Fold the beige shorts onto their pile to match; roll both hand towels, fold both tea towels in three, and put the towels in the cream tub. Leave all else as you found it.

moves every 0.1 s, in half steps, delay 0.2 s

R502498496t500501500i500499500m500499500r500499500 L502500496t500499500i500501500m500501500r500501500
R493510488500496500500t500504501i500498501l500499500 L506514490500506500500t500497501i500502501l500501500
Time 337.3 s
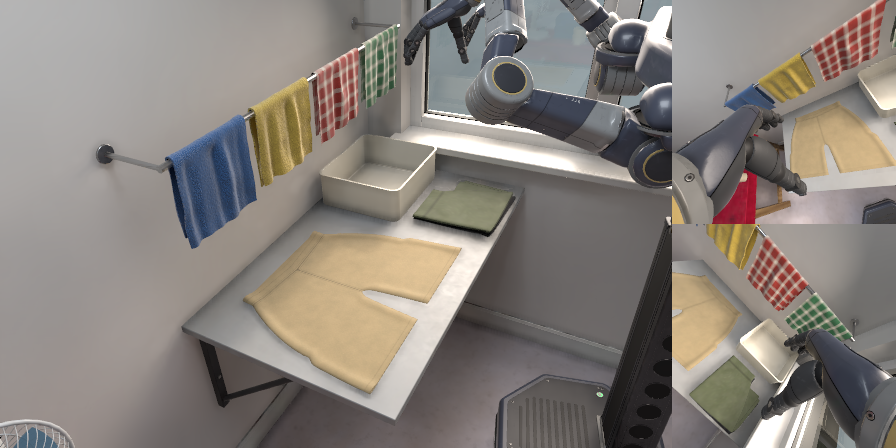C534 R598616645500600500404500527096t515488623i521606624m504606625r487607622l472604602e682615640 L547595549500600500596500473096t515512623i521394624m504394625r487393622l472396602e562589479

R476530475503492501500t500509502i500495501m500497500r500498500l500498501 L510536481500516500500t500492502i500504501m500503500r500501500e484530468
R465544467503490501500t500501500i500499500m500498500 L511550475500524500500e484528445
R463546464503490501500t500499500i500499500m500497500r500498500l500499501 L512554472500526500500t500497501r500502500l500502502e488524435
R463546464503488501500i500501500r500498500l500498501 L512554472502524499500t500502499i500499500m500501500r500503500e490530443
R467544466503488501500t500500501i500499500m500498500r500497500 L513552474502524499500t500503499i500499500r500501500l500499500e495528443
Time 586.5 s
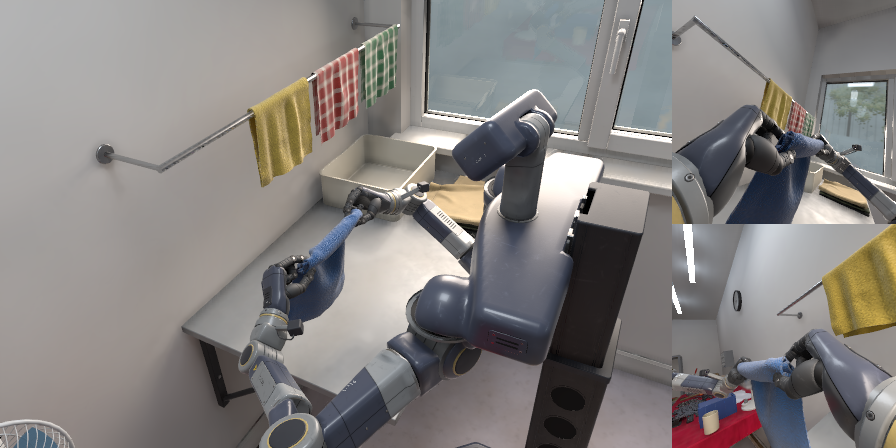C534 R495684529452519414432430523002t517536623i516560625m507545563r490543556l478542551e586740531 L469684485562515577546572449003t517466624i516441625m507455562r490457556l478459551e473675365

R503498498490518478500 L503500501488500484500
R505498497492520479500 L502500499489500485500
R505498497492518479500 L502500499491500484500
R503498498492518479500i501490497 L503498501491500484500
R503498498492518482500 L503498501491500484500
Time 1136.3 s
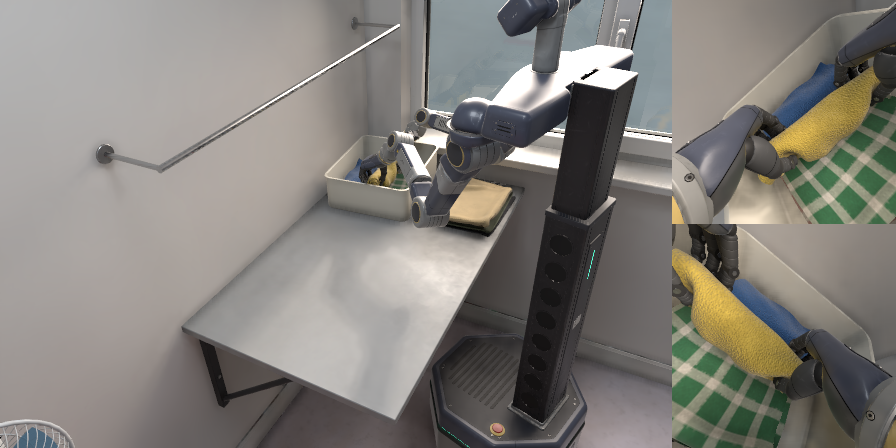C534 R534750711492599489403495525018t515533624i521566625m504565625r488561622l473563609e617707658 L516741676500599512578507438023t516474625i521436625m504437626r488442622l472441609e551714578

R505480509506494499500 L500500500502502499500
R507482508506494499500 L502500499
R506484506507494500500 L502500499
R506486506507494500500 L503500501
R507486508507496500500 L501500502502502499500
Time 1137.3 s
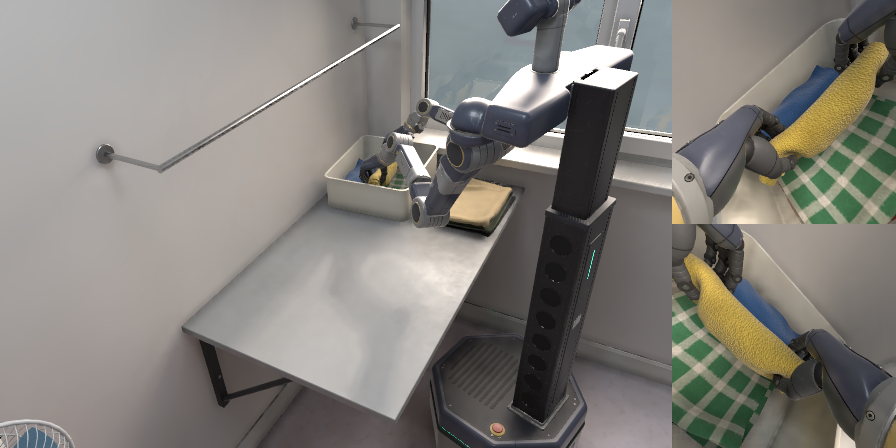C534 R536743716494600499401494514017t516533624i521566625m504565625r488561622l473563609e618705661 L517742677502599514577508437023t516474625i521436625m504437625r488442622l472441609e551714578

hold
R500504500 L500504496
R501510502501502497500 L498510497
R499510503 L496512498499498498500
R498510501 L496512498
R497512502500502500500 L495512499499498498500
R497514502499502498500 L495514499
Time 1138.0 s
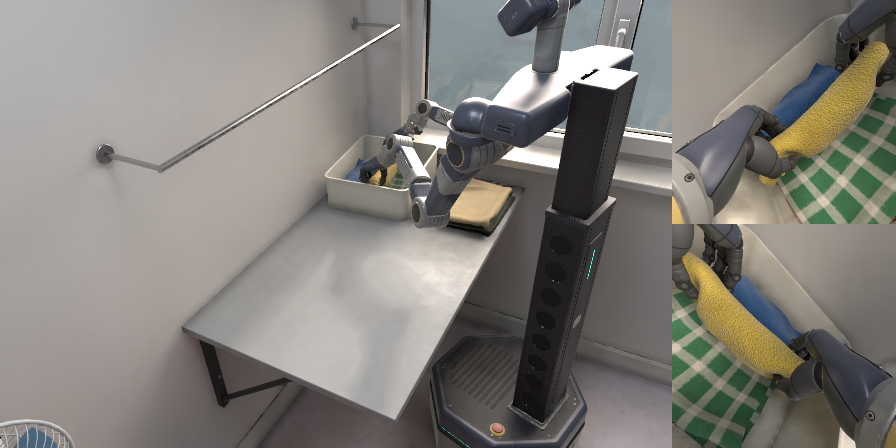C534 R536745717495600499401495515017t516534624i521566625m504565625r488561622l473563609e618705661 L517744677502599514577507437023t516474625i521436625m504437625r488442622l472441609e551714578

R495512503 L493512500497498499500
R493512504501500497500 L491514501
R491514505502500496500 L489514502497498499500
R490514503502500496500 L489516502496498498500
R489512504502502496500 L489514502496498498500
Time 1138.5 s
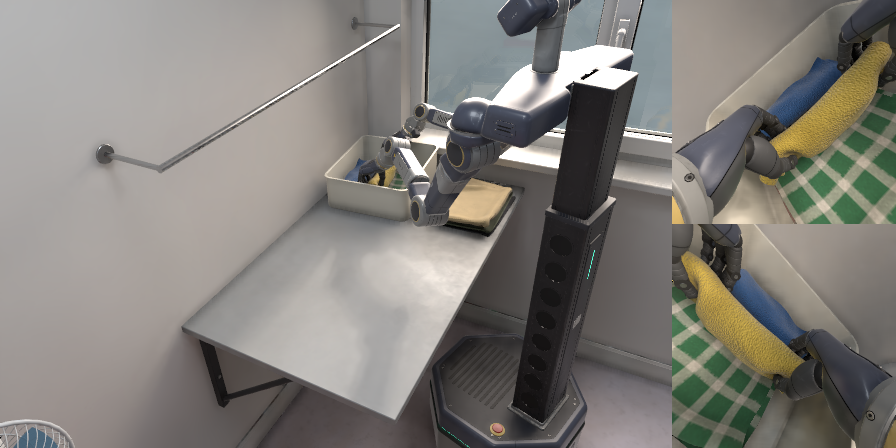C534 R534749718497600499401497516017t516534624i521566625m504565625r488561622l473563609e616704662 L515748678503599512578506438023t516475625i521436625m504437625r488442622l472441609e550713579

R491512505 L489512502496500498500
R493512504501500497500r500499500 L489510502
R492510502501500497500 L488510500499500498500
R492508502501500497500 L490510499498500497500
R495506503501500497500 L491510501496500498500
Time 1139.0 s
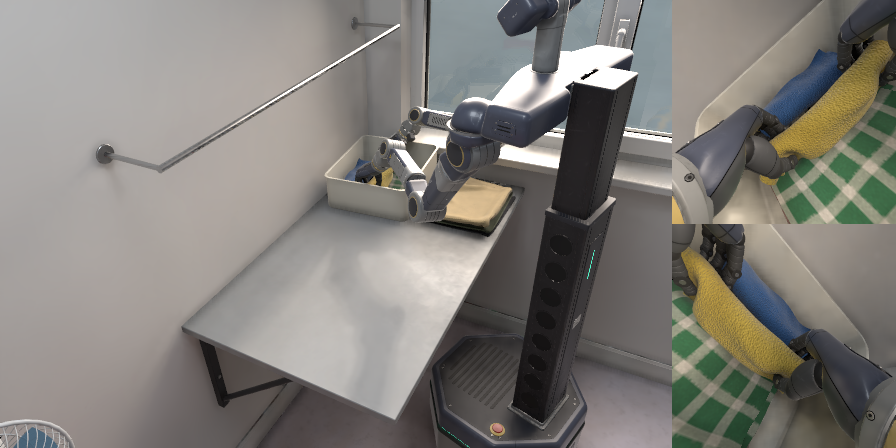C534 R532753719500600500401500516017t516534624i521566625m504565625r488561622l473563609e613700664 L512752680505599510579502438023t516475625i521436625m504437625r488441622l472441609e549711581

R495506503502500496500 L491508501496500498500
R494506501 L493506500
R496506500502500499500 L492506498499500498500
R497506499501500497500 L493506500498500497500
R497502499
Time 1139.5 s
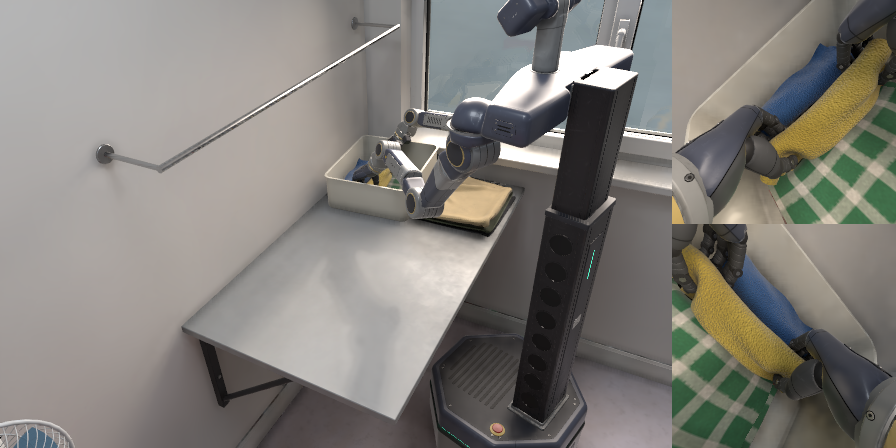C534 R530755720503600501401503516017t516534624i521566625m504565625r488560622l473563609e609697665 L510754681507599507578499438023t517475625i521436625m504437625r488442622l472441609e547710584

L498500497
hold
hold
R503498498 L501500495
R505498497t499502499i500497499r500502500l500501500 Lt498498500i500501500m500499500r500498500l500497501
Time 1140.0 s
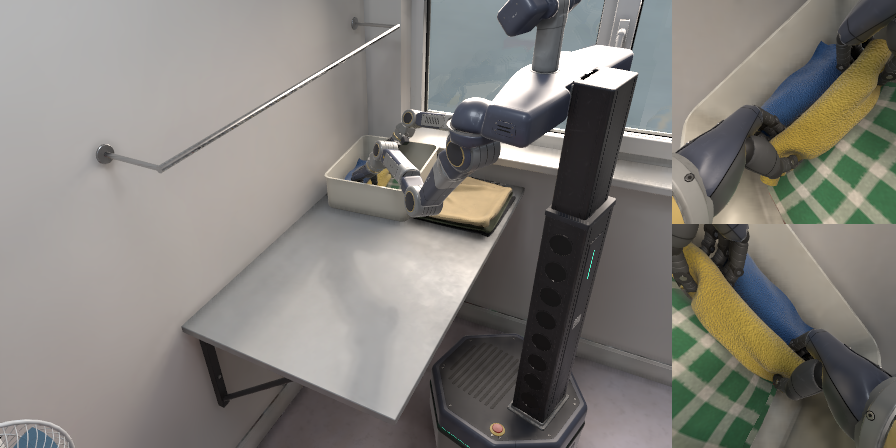C534 R529756721504600501401504516017t516534624i521566625m504565625r488560622l473563609e608695665 L509755681509599507578497438023t517475625i521436625m504437625r488442622l472441609e547709585

R505500497501500502500t499497500i500499500m500501500r500505500l500505500 L503500494t498501500i500496500m500495500r500492500l500491501
R505500497t499492501i500503501m500504501r500508500l500508500 Lt498500500r500491500l500491500
R507498496t499490501i500504500m500505501r500508500l500508500 L504500495501500502500t499505500i500491500m500491500r500490499l501488500
Lt499501499i500496500m500496500r500494500l501494500
R504498495t500493500i499505499m500505500r500506500l500506500 L505498497t499508499i500492500m500493500r500492500l500491500
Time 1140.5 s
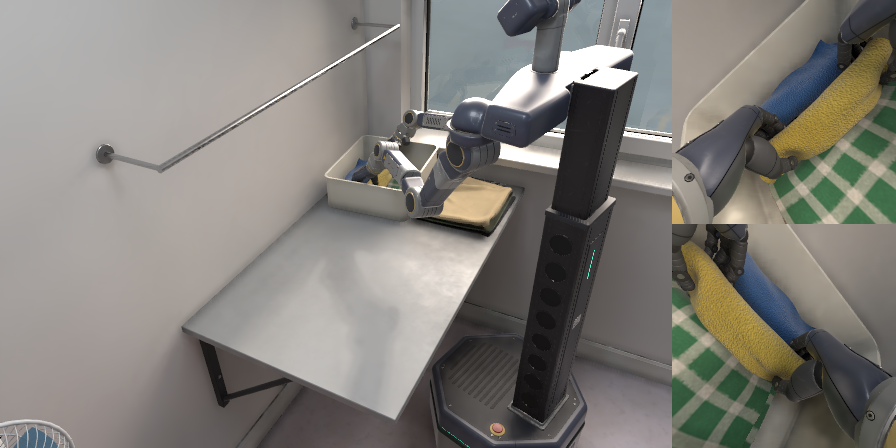C534 R530756721504600502401503516024t515528624i521568626m504567625r488567622l472569609e609697665 L510755680509599506578497438029t516476625i521432625m504432626r488433622l472432609e547709584

R504498495t500497500i499503500m500503500r500503500l500503500 L505498497t499504499i500499500m500499500r500497500l500497500
Rt500495500i500505500m500506500r500506500l500506500 L504498495t500507500i500495500m500494500r500494500l500493500
R503496498501500502500t500497500m500504500r500503500l500503500 L504498495501500502500t500503500i500498500m500497500l500496500
R504496495t500494500i500505500m500506500r500506500l500506500 Lt500504501i500495500m500494500r500494500l500494500
R504496495t500497500i500502500m500503500r500503500l500503500 L503498498t500502500m500497500
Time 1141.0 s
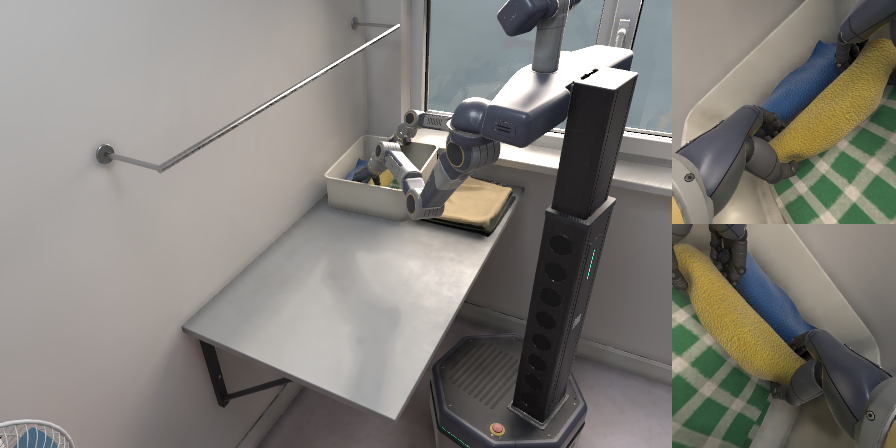C534 R530756720504600502401503516040t515519625i521575625m504574626r488575622l472577610e610698665 L511755680508599507578498438045t515484624i521424626m504424626r487424622l472421610e548710583

R504496495t500494500i500505500m500506500r500506500l500506500 L503496498t500504500i500495500m500495500r500495500l500495500
Rt500497500i500503500m500503500r500503500l500503500 Li500497500m500497500r500497500l500498500
R504496495499500503500t500494500i500506500m500506500r500506500l500506500 L504496495501498502500t500505500i500495500m500495500r500495500l500496500
R504494495500500504500t500497500i500503500m500502500r500503500l500502500 L504496495502498503500i500497500m500497500r500497500
R505492497500500504500t500494500i500506500m500505500r500506500l501503500 L505494497504500502500t500505500i500495500m500495500r500495500l500495499
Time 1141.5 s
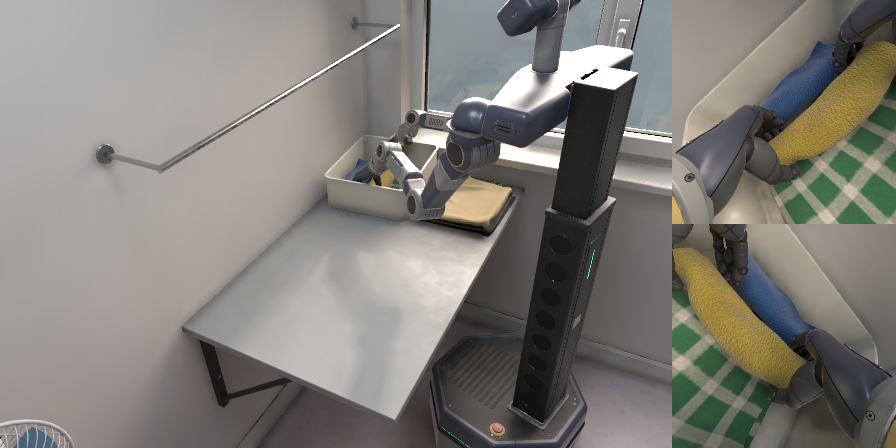C534 R531756720503600502401502516053t515513625i521581625m504581626r488581622l472584610e611699664 L511755680507599507579499438056t515488624i521418626m504417626r487417622l472415610e548710583

R505490497t500497500i500503500r500503500l501502499 L505492497504500502500
R504490495502500503500t500494500i500505500m500506500r500505500l500505499 L502490496502500503500t500505500i500495500m500495500r500495500l500496499
R502488496502500503500t500496500 L502488496502500503500
R503486498500500504500t500494500i500505500m500505500r500505500l500504499 L502486496t500506500i500495500m500495500r500495500l500496498
R503484498i500504500l500503499 L504486495501500502500i500496500r500496500
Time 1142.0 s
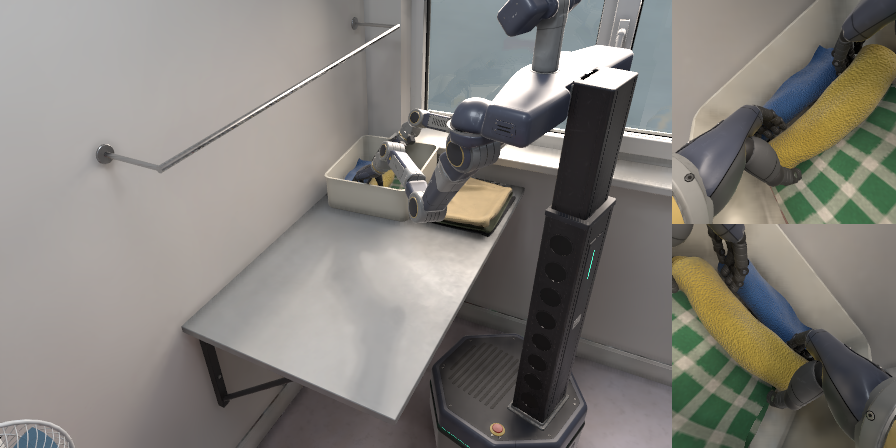C534 R532754719499600502401499516067t515506625i521588625m504588626r488588622l472590609e613702663 L512753679504599510579503439069t515495624i521411626m504411626r487410622l472409609e549712581

R502484496499500503500t500495500i500505500m500505500r500505500l500504498 L502484496502500503500t500505500i500495500m500495500r500495500l500494498
R502484496502500503500t500496500i500504500m500504500r500504500l500504498 L502484496502500503500t500505500i500496500m500495500r500495500l500494497
R502480496502500503500t500496500i500504500m500504500r500504499l500504498 L501480497504500502500i500497500
R502474496500500504500t500496500i500504500m500504500r500504499l499505498 L501476497t501503500i500497500m500497500r500497500l499495498
R502468499r500503500 L501470497502498503500
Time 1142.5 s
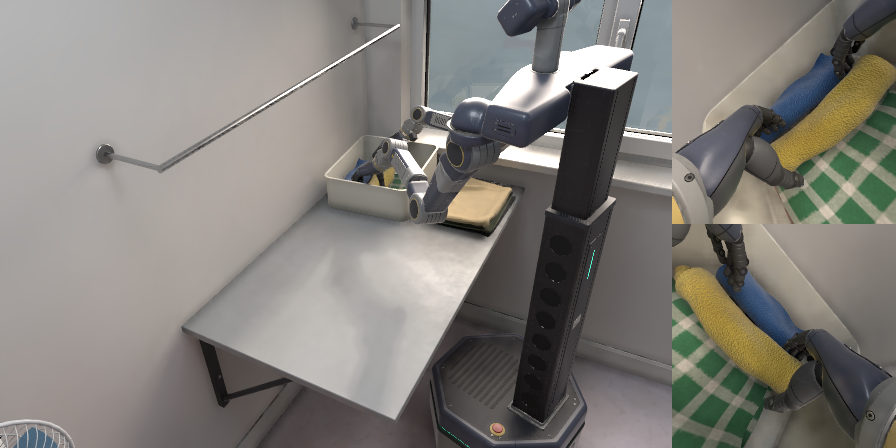C534 R532750719495600503401495516081t515499625i521595625m504595626r487595622l473593608e615703662 L513749679502599512579506439084t514503625i521404626m504404626r487403622l473406607e550712580

R502464499501500502500t500497500i500503500m500503500r500503500l499505498 L500464496t500502500i500498500m500498500r500498500l499495498
R502458499502500503500 L501460497502500503500
R501454497500500504500t501497500i500502500m500503500r500503500l500503498 L498456497t500502500i499498500m500497500r500497500l500498499e489494504
R501450497 L500452496503500501500r500498500e487492505
R500452500499500503500 L498452497504500502500
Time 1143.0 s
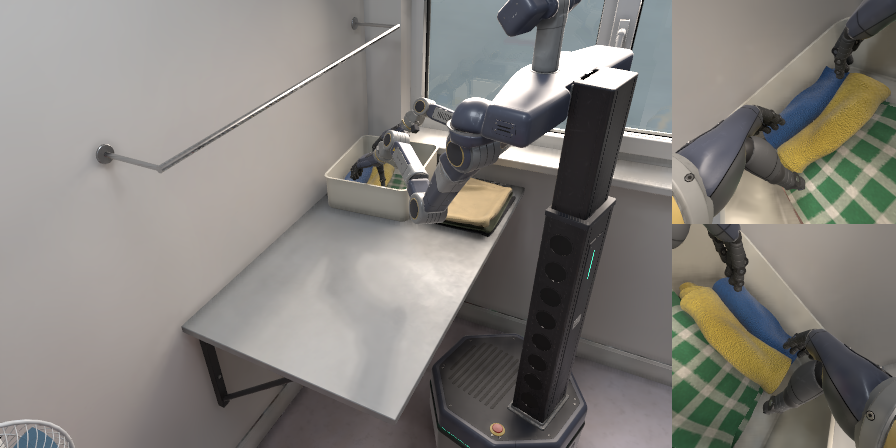C534 R532740720492600504402492516091t514494625i521600625m503599626r487600621l472599605e616704662 L512740679499599514579509439091t515506624i522401626m504401626r487400622l472400605e549712580

R500470500 L500470496
R501490497 L501490497
hold
hold
R502476496501500502500t500499500i500502500m501501500r500501500l500504498 L501476495501500502500t500501500i500499500m500499500r500499500l500499499
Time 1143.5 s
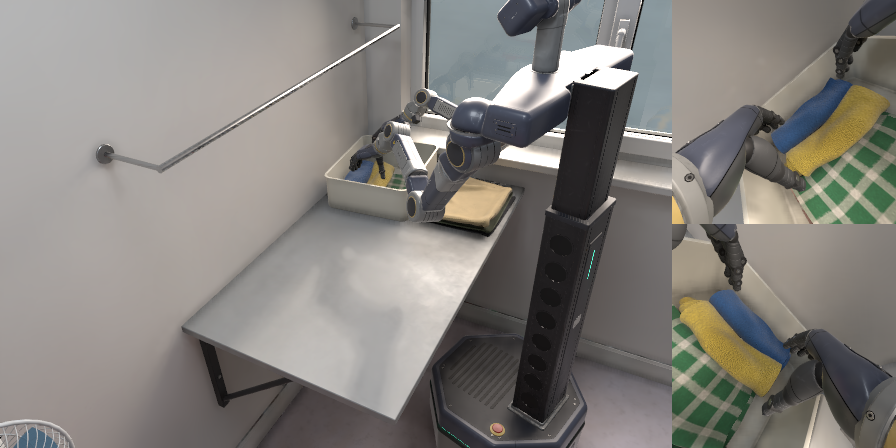C534 R532733720490599503402490516094t515492624i521601625m503601626r487602622l473598606e616702663 L512732678498599515579511440094t515507624i521399626m504399626r487398622l472399604e548711581

R506452494502500503500t500498500i500503500m501503500r500503500l499505497 L502454492502500503500t500503499i500497499m500498499r500497500l500498499
R510444494502500503500 L506446490503500505500
R513448495500502504500t500498499i500501499m500503499r500503500l499504498 L508448486503498505500t500502499i500498499m500497499r500497500l500496498
R516450495500502504500 L509450483505498504500m500498500
R519454493500500504500t500497500i500504499m500502500r500502500l500504498 L508452482505500504500t500502499i501495498m500497500r500498500l500498499
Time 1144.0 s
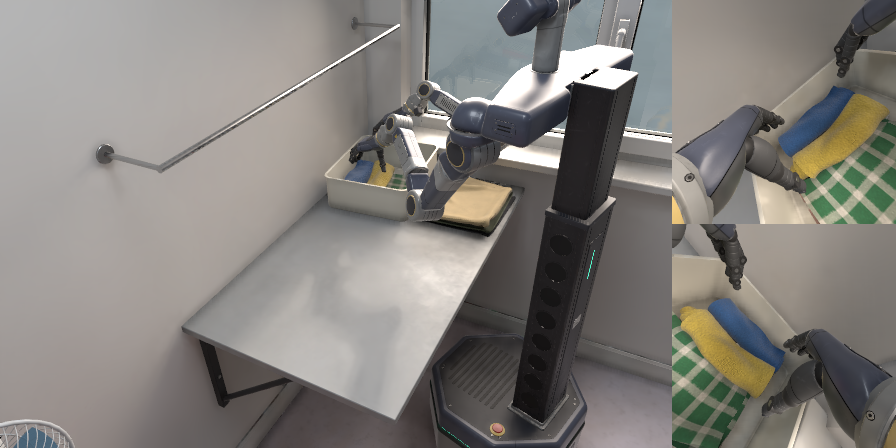C534 R534723719488599504402487516096t515491624i521602625m504604626r487604622l472600605e616702664 L513723677495598517579515440096t515510624i521399626m504397625r487396622l472398604e547711582

R520456491500500504500 L509456479502500503500
R520458491500502504500 L509460476502500503500
R523460491501504506500 L510462473504502507500t500501500
R527462491502506508500 L509462467502504508500
R532464488503506510500 L511464459502504508500
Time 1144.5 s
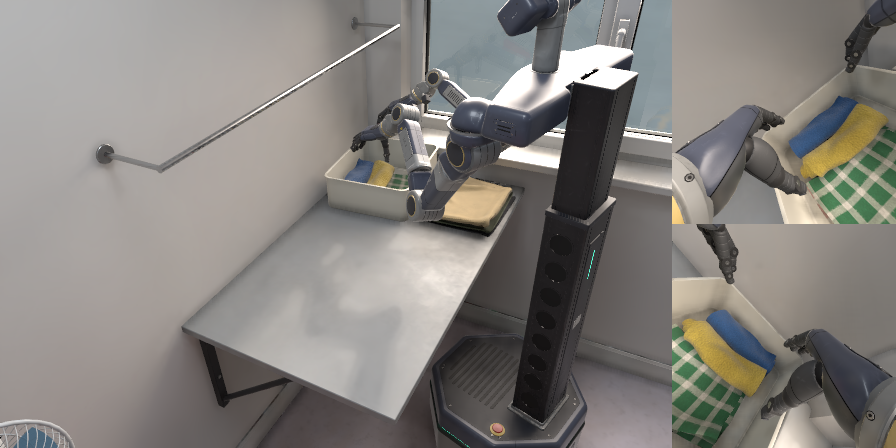C534 R539711718483598505403482518096t515488623i521604625m504606626r487607622l472604602e618703664 L515711672490597520578520441096t515512623i521398626m504394625r487393622l472396602e548711581

R537466488502506511500 L512466454503504510500
R541466488501506509500 L512468445503504510500
R543466487501506509500 L512466437502504508500
R548468486501506509500 L513468430502504508500
R555470487502506508500 L511470424503504510500
